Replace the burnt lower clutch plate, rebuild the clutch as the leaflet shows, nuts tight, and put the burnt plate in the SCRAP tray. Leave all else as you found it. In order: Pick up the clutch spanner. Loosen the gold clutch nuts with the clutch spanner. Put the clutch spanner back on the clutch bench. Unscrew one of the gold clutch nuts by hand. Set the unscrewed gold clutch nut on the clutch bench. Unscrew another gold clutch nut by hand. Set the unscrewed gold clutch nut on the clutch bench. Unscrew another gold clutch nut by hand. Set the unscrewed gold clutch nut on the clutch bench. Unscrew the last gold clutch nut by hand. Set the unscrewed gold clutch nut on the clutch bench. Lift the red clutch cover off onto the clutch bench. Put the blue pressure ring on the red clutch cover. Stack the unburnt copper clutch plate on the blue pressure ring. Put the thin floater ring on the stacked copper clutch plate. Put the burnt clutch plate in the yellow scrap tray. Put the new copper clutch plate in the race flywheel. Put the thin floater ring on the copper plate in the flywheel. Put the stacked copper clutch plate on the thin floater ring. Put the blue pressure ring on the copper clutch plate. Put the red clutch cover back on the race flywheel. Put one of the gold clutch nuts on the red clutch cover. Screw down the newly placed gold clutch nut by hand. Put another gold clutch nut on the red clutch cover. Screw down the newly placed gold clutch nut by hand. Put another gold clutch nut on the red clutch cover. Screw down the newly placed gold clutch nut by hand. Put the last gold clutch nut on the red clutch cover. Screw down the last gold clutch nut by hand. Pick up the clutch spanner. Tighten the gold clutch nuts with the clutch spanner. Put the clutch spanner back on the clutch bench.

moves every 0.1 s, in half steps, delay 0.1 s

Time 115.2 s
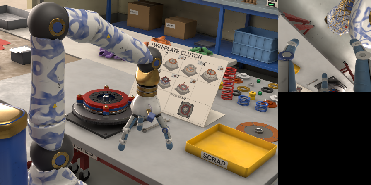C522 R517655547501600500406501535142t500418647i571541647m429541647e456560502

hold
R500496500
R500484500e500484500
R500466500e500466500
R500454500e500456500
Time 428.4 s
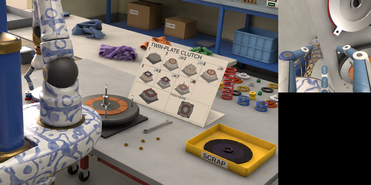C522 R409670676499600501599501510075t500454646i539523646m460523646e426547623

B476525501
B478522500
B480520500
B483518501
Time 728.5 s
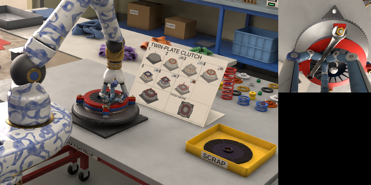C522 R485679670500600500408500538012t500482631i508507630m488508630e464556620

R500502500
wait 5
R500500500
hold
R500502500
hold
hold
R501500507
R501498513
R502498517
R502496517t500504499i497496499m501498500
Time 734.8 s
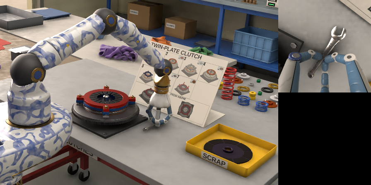C522 R534702671500600500578500437007t500484633i505506631m491507630e476590642

R498504501
R498508501
R500500500
hold
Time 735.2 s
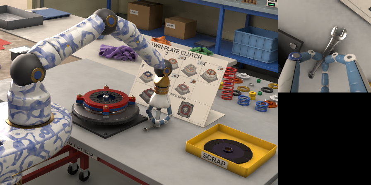C522 R534703671500600500578500437008t500484633i504507631m491507630e476590642

hold
hold
hold
hold
Ri499496498
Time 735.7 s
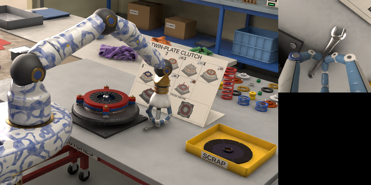C522 R534702671500600500578500438008t500484633i504506631m491507630e476590642

Rt500503497i501497499m499499500
Rt500498499i508501501m494502501
Rt500493500i515505502m489505502
Rt500491501i516506502m489505502
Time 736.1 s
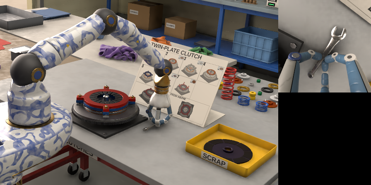C522 R534702671500600500578500438009t500483633i506506630m489507630e476590642

Rt500493500i512506501
Ri506503501
Ri502501500
hold
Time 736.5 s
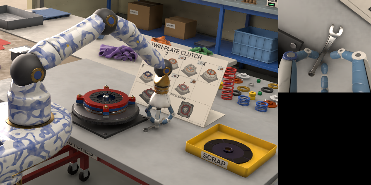C522 R534702671500600500578500438034t500475633i522513632m479512632e476590642

hold
Rt500501500
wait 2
R498484501
R498466501
R499446498
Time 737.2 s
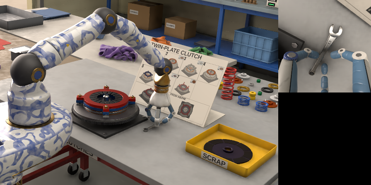C522 R534700671500600500578500438034t500475633i522513632m479512632e475589642

R499432498t500497500i502501500m497502500
R495418494t500492501i507504502m492505502
R488412489t500489506i512507509m488507509
R473412478t500485513i514508514m487508514
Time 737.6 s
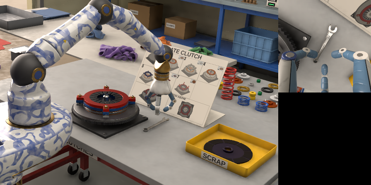C522 R533685670501600500578500438044t500470634i526515634m474515634e472580640

R458418468t500484512i513508510m487507510
R446426457t500484506i514508505m486508505
R438436451
R433446445t500494500m494504501
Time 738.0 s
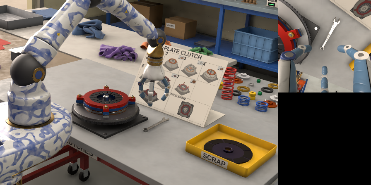C522 R523669663501600501578500437083t500451647i543525646m457525646e462565633

R429454443t500496500
R433458445
R441464454t500499500
R457474466
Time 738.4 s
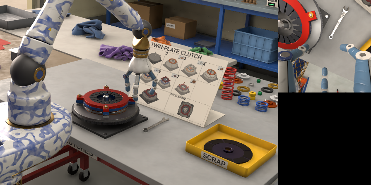C522 R509659651501600501578500437093t500445647i547527646m453527647e450551623

R472484477
hold
R495498497
R500500500
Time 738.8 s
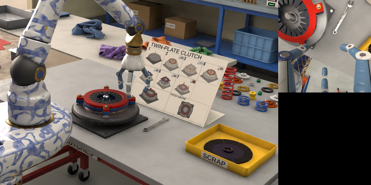C522 R504656648500600500578500437093t500446647i547527646m453527647e445546617

hold
hold
hold
hold
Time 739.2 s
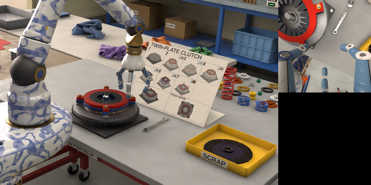C522 R504656648500600500578500437093t500446647i547527646m453527647e445546618

hold
hold
hold
hold
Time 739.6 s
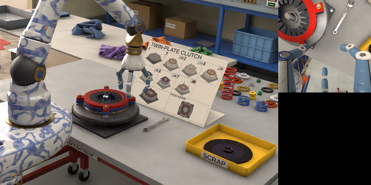C522 R504656648500600500578500437093t500446647i547527646m453527647e445546618

done
